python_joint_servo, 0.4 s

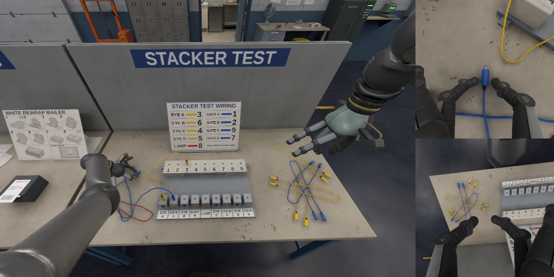R joints -18 135 24 119 -65 35 54, 441 -347 436, 0 0 -100, 0 100 0, 23, tips 0 -21 145, 23 103 129, 0 19 146, -23 103 129. L joints 46 6 61 39 25 -82 -40, 634 405 17, 29 -49 -83, -84 -54 3, 22, tips 0 21 145, 23 -103 129, 0 -19 146, -23 -103 129. Torso joints 924. Base. Head 0 45. Camera 135 -2 793, 71 0 -71, 0 -100 0
right.servo_j([-0.322, 2.355, 0.423, 2.083, -1.140, 0.616, 0.951])
right.gripper.move(0.023)
right.move_thumb(0.000, -0.021, 0.145)
right.move_index(0.023, 0.103, 0.129)
right.move_middle(0.000, 0.019, 0.146)
right.move_ring(-0.023, 0.103, 0.129)
left.servo_j([0.795, 0.109, 1.061, 0.685, 0.432, -1.430, -0.704])
left.gripper.move(0.022)
left.move_thumb(0.000, 0.021, 0.145)
left.move_index(0.023, -0.103, 0.129)
left.move_middle(0.000, -0.019, 0.146)
left.move_ring(-0.023, -0.103, 0.129)
torso.move(0.924)
base.move(0.000, 0.000, 0.000)
head.move(0.000, 0.786)

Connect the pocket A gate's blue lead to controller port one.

right.servo_j([-0.325, 2.359, 0.424, 2.078, -1.140, 0.618, 0.949])
right.move_thumb(0.000, -0.021, 0.144)
right.move_middle(0.000, 0.020, 0.146)
left.servo_j([0.796, 0.116, 1.065, 0.662, 0.426, -1.415, -0.699])
left.gripper.move(0.015)
left.move_thumb(0.000, 0.017, 0.145)
left.move_middle(0.000, -0.015, 0.147)
left.move_ring(-0.023, -0.104, 0.129)
